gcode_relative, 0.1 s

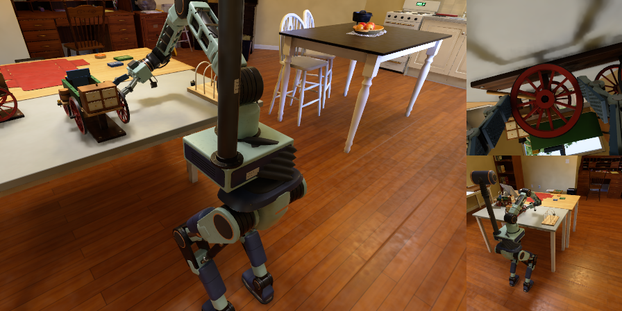R 614 189 887, 0 88 -47, -100 0 0, 101. Base. Camera -563 545 1320, 63 -56 -54, -65 -76 3

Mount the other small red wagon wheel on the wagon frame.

G91 G1 X0.7 Y5.0 Z0.0 A0.0 B0.0 C0.0 S91.0
